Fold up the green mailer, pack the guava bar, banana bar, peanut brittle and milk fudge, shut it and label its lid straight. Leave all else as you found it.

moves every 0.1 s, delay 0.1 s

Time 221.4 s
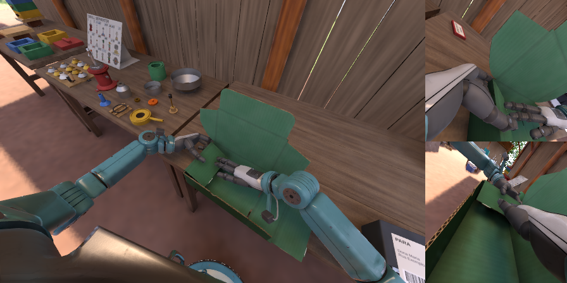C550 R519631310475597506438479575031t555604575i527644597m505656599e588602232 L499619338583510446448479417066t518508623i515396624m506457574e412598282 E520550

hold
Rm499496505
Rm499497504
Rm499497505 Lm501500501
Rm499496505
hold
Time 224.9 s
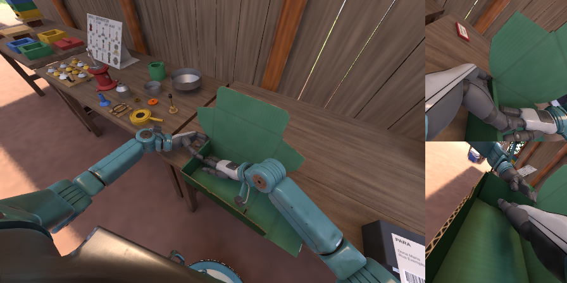C550 R508637317483599499438490578028t555604575i527643596m503650605e575602244 L497618340584510447449478417067t516508623i515393623m506457573e412597282 E520550

Rm503511486
hold
Rm504512485 L506503495m501500504
Rm505512484 L506506495502501500500
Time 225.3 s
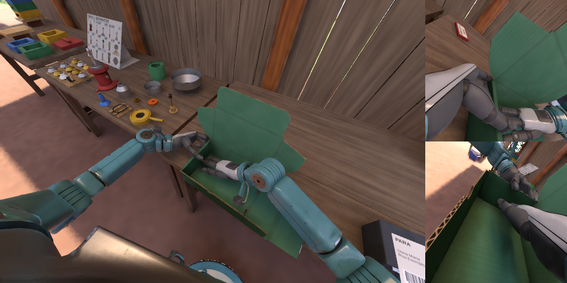C550 R508638317484599498438492578028t555604575i527644597m503650605e575602244 L497618340584510447449478417066t516507623i515396624m506457573e412597282 E520550

Rm505512484 L505509494503501501500i500498499
Rm505512484 L505513494503501502500m500500505
L505517494502502503500
Rm506512483 L505518494503502503500m499499505
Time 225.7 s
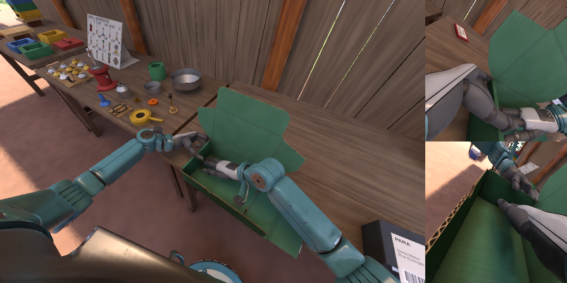C550 R508638317484599497438493578029t555604575i527643597m503652604e575601244 L497619340584513447449480416066t520508623i516396624m507457573e412597283 E520550

L505519494503501502500t491498500m499499505
L505517494t490498500i500496499
Rm506512483 Lt488498500m500498505
Rm507512482 L505513494502500499500t483497501
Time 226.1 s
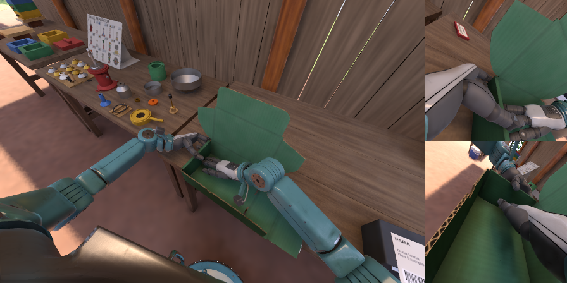C550 R508638317485599496438493578029t555604575i527643597m503652603e575602245 L497622341582517446449479417068t530510622i516396624m506458574e412597284 E520550

Lt487497501i499500500
Rm507511483 Lt482496501i500501500
Rm506510485 Lt486496502
Rm507509486 Lt481496501
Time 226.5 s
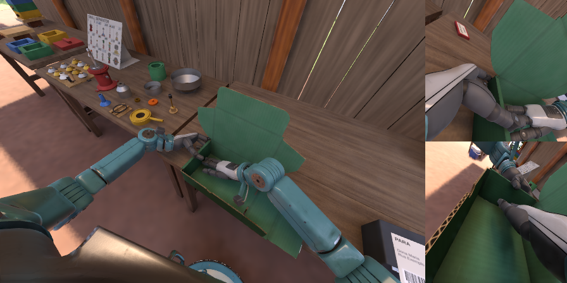C550 R508639317485599496438494578029t555604575i527643597m504653603e575601245 L497622341582518445449478417070t532511621i515394624m507457574e412597284 E520550

Rm507509486 Lt485496502m499498504
Rm507512481 Lt480495501
Rm507513480 Lt484496502
Rm507513479 Lt479495501
Lt482495502m500498504
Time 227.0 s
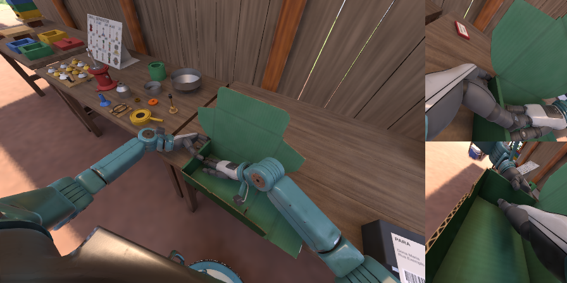C550 R508638317485599496438494578029t555604575i527643597m504653604e575601245 L497622341582518445449478417071t531511621i515394623m506457574e412597284 E520550

Rm507511482 Lt481494502
Rm507510484 Lt481494502
Rm507509484 Lt480494502
Rm507512479
Rm507509484 Lt479493502
